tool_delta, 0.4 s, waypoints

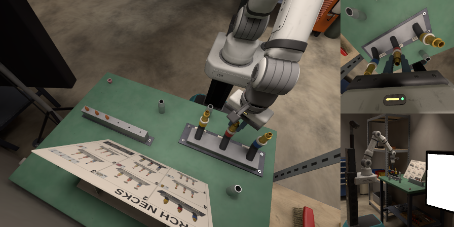R 222 459 247, 1 100 1, -69 0 72, 20. Base. Camera 609, 1 84 54, 100 -1 0

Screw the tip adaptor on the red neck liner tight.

R502499499500501535480
